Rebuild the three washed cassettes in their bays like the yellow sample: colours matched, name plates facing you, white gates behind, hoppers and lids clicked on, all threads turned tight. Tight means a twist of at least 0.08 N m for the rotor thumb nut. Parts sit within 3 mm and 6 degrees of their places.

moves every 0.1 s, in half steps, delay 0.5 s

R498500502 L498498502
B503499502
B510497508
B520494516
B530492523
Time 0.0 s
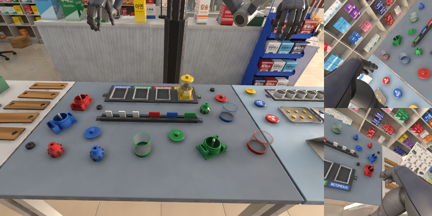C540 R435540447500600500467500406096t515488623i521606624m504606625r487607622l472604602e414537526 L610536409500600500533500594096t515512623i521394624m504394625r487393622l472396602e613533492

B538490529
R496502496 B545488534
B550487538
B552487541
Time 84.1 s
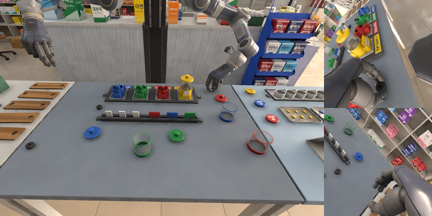C540 R393561392500600500533500406027t515526625i524568626m506567625r490540566l479539560e364506491 L570608422500600500597500525017t515469624i524437625m507437625r490460561l479460555e610539498

L480432482500488502500e514464492
L464420468500480500500r499499499l500499499
L450424456500472500500
L440436450500466500500
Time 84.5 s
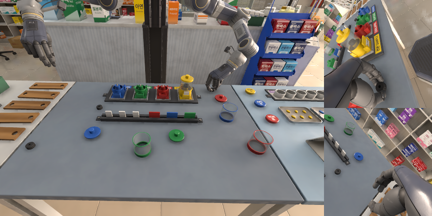C540 R393561392500600500533500406027t515526625i524568626m506567625r490540566l479539560e364506491 L570607422500600500597500525017t515469624i524437625m507437625r491460558l479460553e610538498

L438448452500462500500r500499499
L438456456498462500500e516464446
L438462462498462500500e512460436
L438468470500462502500e506462430
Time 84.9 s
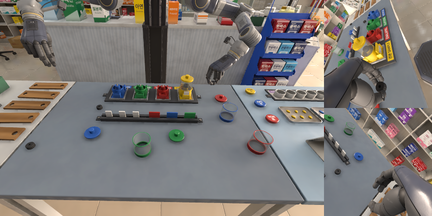C540 R393561392500600500533500406027t515526625i524568626m506567625r490540566l479539560e364506491 L564591417500600500593500536017t515469624i524437625m507437625r490459557l479459551e614531494

L436474476500462502500e502472426
L436478480500462500500
L438482486500462500500
L438486492500462502500
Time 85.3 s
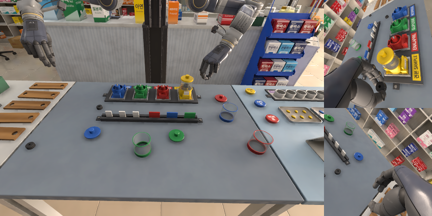C540 R393561392500600500533500406027t515526625i524568626m506567625r490540566l479539560e364506491 L550580406501600500580499560017t515469624i524437625m507437625r490458556l479459551e617523480

L438490498498460502500
L438494504498460500500
L438498510500462500500
L438504516500462502500e422518384
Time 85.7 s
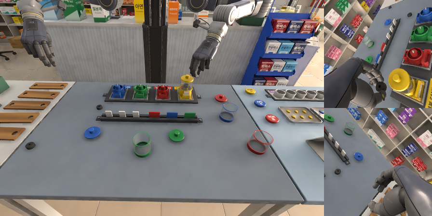C540 R393561392500600500533500406027t515526625i524568626m506567625r490540566l479539560e364506491 L536575400501600500560499580017t515469624i524437625m507437625r490458556l479459551e616519462

L438512522500462502500e408520388
L440524528500462500500
L444544530500464500500
L450560528500470500500
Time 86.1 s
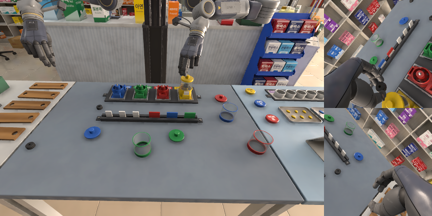C540 R393561392500600500533500406027t515526625i524568626m506567625r490540566l479539560e364506491 L522573400501600500534500594017t515469624i524437625m507437625r490458556l479459551e606524438

L470560518500482500500
L490548510500492500500e476522494
R504498502 L500526506
hold
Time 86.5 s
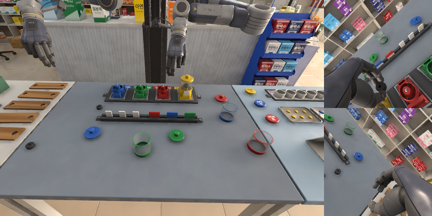C540 R393561392500600500533500406027t515526625i524568626m506567625r490540566l479539560e365506491 L508578404500600500506500600017t515469624i524437625m507437625r490458556l479459551e584532416

L502500500
hold
hold
L504500500
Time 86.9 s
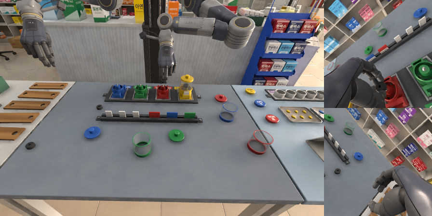C540 R393561392500600500533500406027t515526625i524568626m506567625r490540566l479539560e364506491 L502589408500600500494500600017t515469624i524437625m507437625r490458556l479459551e576538413

L504502500
L504504500
L502506502
L502508502
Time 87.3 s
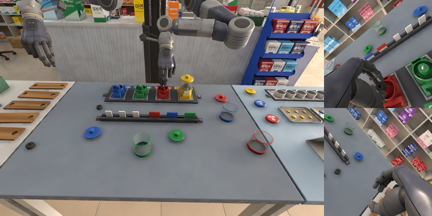C540 R393561392500600500533500406027t515526625i524568626m506567625r490540566l479539560e364506491 L502590407500600500494500600017t515469624i524437625m507437625r490458556l479459551e576538413

L502508502
L502506502
L502504502
hold
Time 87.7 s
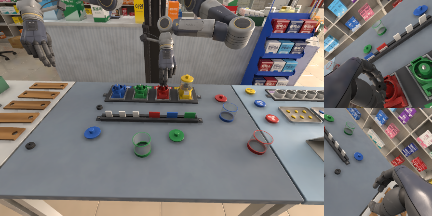C540 R393561392500600500533500406027t515526625i524568626m506567625r490540566l479539560e364506491 L502591407500600500494500600017t515469624i524437625m507437625r490458556l479459551e576538413

hold
Le500516508
Le504546524
Le506568538
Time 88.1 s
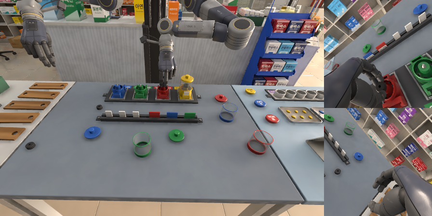C540 R393561392500600500533500406027t515526625i524568626m506567625r490540566l479539560e364506491 L502592407500600500494500600017t515469624i524437625m507437625r490458556l479459551e577539413

Le502574544
Le496572548
Le492568550
Le488566552
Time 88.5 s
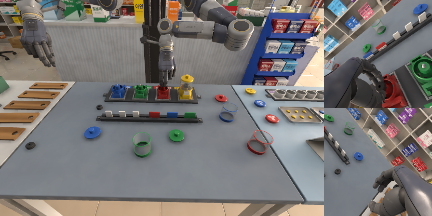C540 R393561392500600500533500406027t515526625i524568626m506567625r490540566l479539560e364506491 L502592407500600500494500600017t515469624i524437625m507437625r490458556l479459551e577544416

Le484562552
Le480558554
Le476554558
Lt501482494m499508497r500499500l500499500e474550558
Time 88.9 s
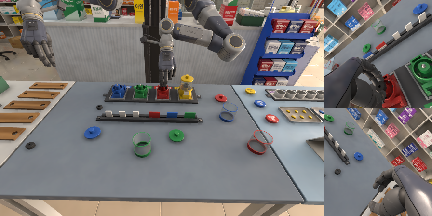C540 R393561392500600500533500406027t515526625i524568626m506567625r490540566l479539560e364506491 L502592407500600500494500600017t515469624i524437625m507437625r490458556l479459551e577559426

L502502502498522500500t500486496i498507498m499506498e508524546
L502502500498556500500t500489497i498506498m500505498
L502504500500582500500t500491498i499505499m500504499
L504504502500598500500t500491498
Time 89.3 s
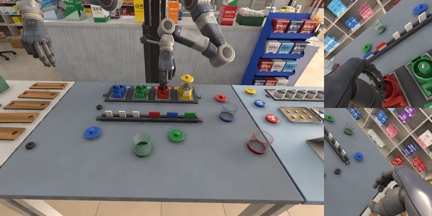C540 R393561392500600500533500406027t515526625i524568626m506567625r490540566l479539560e364506491 L502592407500600500494500600017t515469624i524437625m507437625r490458556l479459551e573573438

L504504502502604500500t500491498i500504499m500503499
L504504502502604500500t500493498e582398484
L504504502502600502500t499495499i499503499m500502500
L504504502502594502500r500500501l500501501
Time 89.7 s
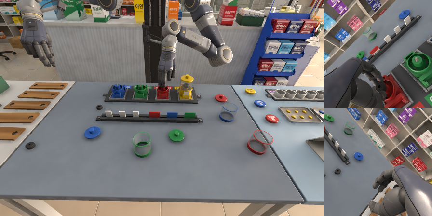C540 R393561392500600500533500406027t515526625i524568626m506567625r490540566l479539560e364506491 L502592407500600500531500595018t515470624i523437625m506437625r490457556l478458551e582571445

L504504500500592500500t500493498i499504499m500503499
L502502500500594502500
L502500500502598502500t500494498r499500499l500500499
L502500498502602500500t500493498
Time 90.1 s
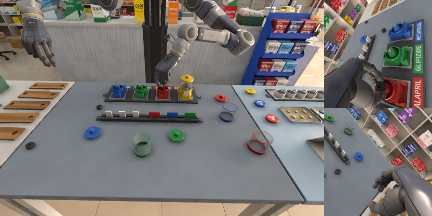C540 R393561392500600500533500406027t515526625i524568626m506567625r490540566l479539560e364506491 L503593407501600500589499546018t515469624i524437625m506436625r490457556l478458551e599551442

L500502500500606500500t500490497i499506498m500505498
L500500500500608500500t500487497i499507498m500506498e424480426
L500500502500604500500t500486496
L498500502502588500500t500485496i499508498m500506498e426476444
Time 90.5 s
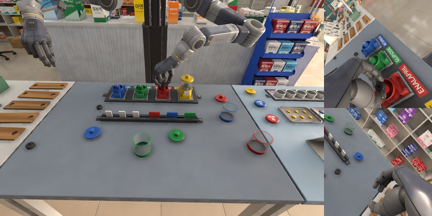C540 R393561392500600500533500406027t515526625i524568626m506567625r490540566l479539560e364506491 L503593407500600500597500476018t515469624i524437625m506437625r490457557l478459552e596543431

L498498502502566500500t500490497i499505498m500504498
L500498502500536500500t500497500i500501500m500501500
L502496502t500501500i500499500m500499500
L502496502t500502500i500498500m500498500
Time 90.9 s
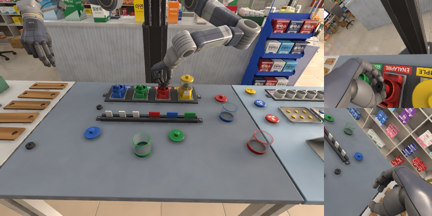C540 R393561392500600500533500406027t515526625i524568626m506567625r490540566l479539560e364506491 L503593406500600500551500414017t515469624i524437625m506437624r489457556l478459551e581540416

L502496502500494500500t500503500i500497500m500496500
L502496502500466500500t500504500i500496500m500496500
L502498502500434500500r500500501l500500501e554512534
L504500502500412500500t500503500i500497500m500498500r500501502l501501504
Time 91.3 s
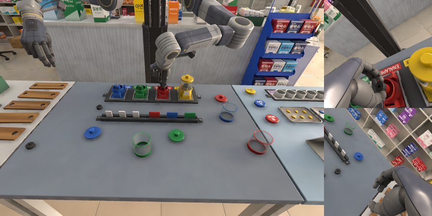C540 R393561392500600500533500406027t515526625i524568626m506567625r490540566l479539560e365506491 L502593406500600501522501402019t516470625i524436625m506436625r489457556l478459551e573537411

L504500504500400500500r500502506l501501503e578520566
L502498504500394500500m500499500r500501504l501502505
L502498504500394500500l500500503e566510572
L500498502500400500500r501502503l500500503
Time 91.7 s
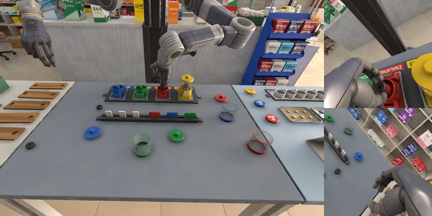C540 R393561392500600500533500406027t515526625i524568626m506567625r490540566l479539560e364506491 L502592406500600500547500412027t515474624i524432625m506432625r489457556l478459551e579539415

L500498504500404500500r501502503e536530564
L500500504500406500500r500501503l501500502e518550560
L500500502500406500500r500499503l501501502
L500498502498406500500r500499502
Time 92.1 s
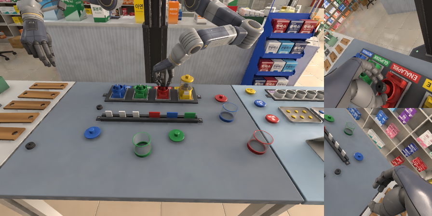C540 R393561392500600500533500406027t515526625i524568626m506567625r490540566l479539560e364506491 L503592407500600500596500471030t515476624i524430625m506431625r490459561l478460556e595542430

L500498500498402500500
L500498498498396500500
L502500498500394498500
L502500500500402498500t500497500i500501500
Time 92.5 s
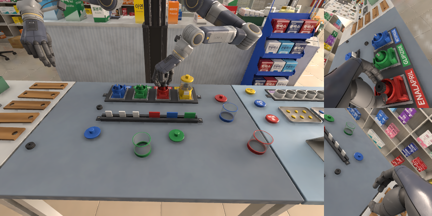C540 R393561392500600500533500406027t515526625i524568626m506567625r490540566l479539560e364506491 L503592407500600501587499550030t515476624i524430625m506431625r490460565l479461559e600550442

L502502502500418498500t500490498i499504499m500504499r500500498l500500499
L502504504500444498500t500495500i500505500m500504500r499500500l500500501
Lt500497500l500500501
L504504502t500504501i500503501m500499501r500500501
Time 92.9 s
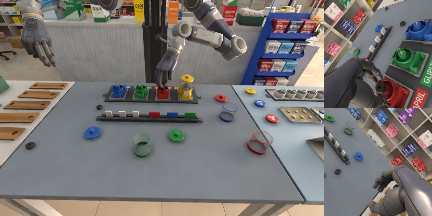C540 R393561392500600500533500406027t515526625i524568626m506567625r490540566l479539560e364506491 L502592407499600500527500596030t515476624i524430625m506431625r490460566l479461559e585568444

L504502500500500498500t500497499i499500500m500501500l500500499
Lt501489496i499504498m500505498r500500497l500500497
L502500502t501484496i499506498m500508498l501500497
Lt501490498i500505499m500505499r500500497
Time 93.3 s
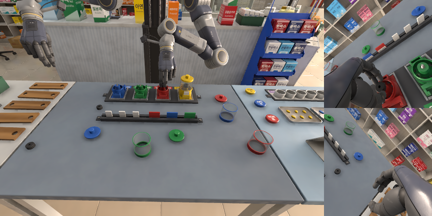C540 R393561392500600500533500406027t515526625i524568626m506567625r490540566l479539560e364506491 L502592407499600500494500600021t515470624i524435625m506433625r490460566l479461560e571576443

Lt501489497i499506498m500506498r500500497l501499497
L502500502500518500500t501488496i499507498
L502502502500548500500t501487496m500507497r500500497e560472508
L504502502500576500500r500499497l500500498
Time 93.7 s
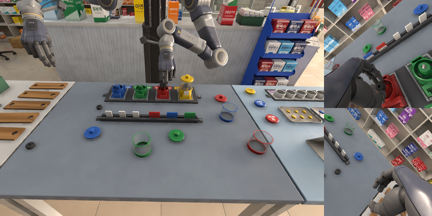C540 R393561392500600500533500406027t515526625i524568626m506567625r490540566l479539560e364506491 L502592407500600500494500600018t516468623i523436625m506435625r490460564l479461558e571576442

L504502502502594500500t501485496i499507498l500500498
L502504502502602500500t501483495i499508498m499508498r500499497l500500498
L502504502500604500500t501481494i499509497m499509497l500499498
L502504502502600502500r500499498
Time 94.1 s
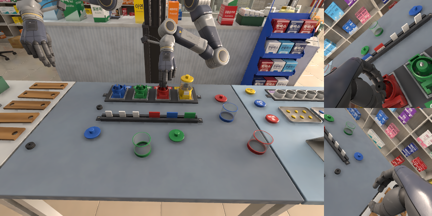C540 R393561392500600500533500406027t515526625i524568626m506567625r490540566l479539560e364506491 L502592407500600500511500599018t516468624i523436625m506435625r490460561l479460555e577573443

L502504500502594502500
L502504500500590502500r499499499l500499499
L502502500500590502500
L500502500502592500500
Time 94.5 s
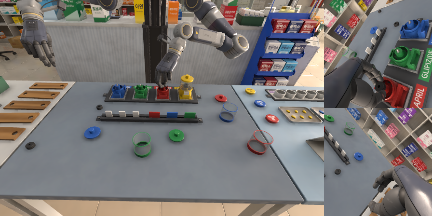C540 R393561392500600500533500406027t515526625i524568626m506567625r490540566l479539560e364506491 L503593407501600500576499565017t516468624i524436625m506436625r490459557l479460552e597556444

L500504500502598500500
L500502502500604502500
L498502502500606500500t501483494i498508498r500499500e426486426
L498502502502606500500
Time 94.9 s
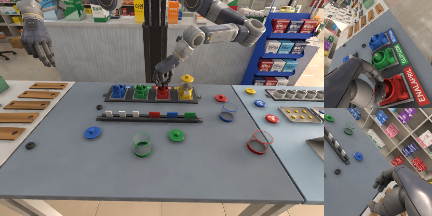C540 R393561392500600500533500406027t515526625i524568626m506567625r490540566l479539560e364506491 L503593407500600500600500501017t515468624i524437625m505436625r490458556l478458551e600542435

L498502502502596500500e420478438
L498502504500578500500
L498502504500550498500
Lt500483495m501507498
